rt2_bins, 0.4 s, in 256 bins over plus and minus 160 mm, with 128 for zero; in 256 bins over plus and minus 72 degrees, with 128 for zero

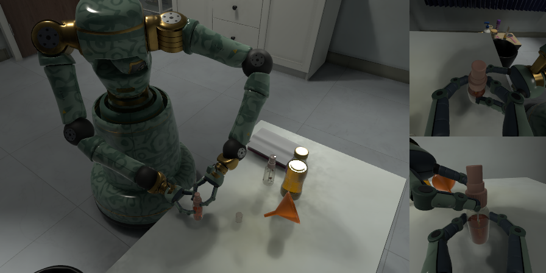R 490 182 42, 64 76 -13, 77 -64 0, 23, tips 0 -17 96, 0 17 96. L 492 187 70, 55 -69 -47, -78 -62 0, 18, tips 0 14 97, 0 -15 96. Camera 1008 124 730, -76 12 -64, 16 99 0

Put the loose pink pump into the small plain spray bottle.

0 128 128 128 128 128 128 229 128 128 128 128 128 128 128 129 128 128 128 93 245 128 128 128 128 128 128
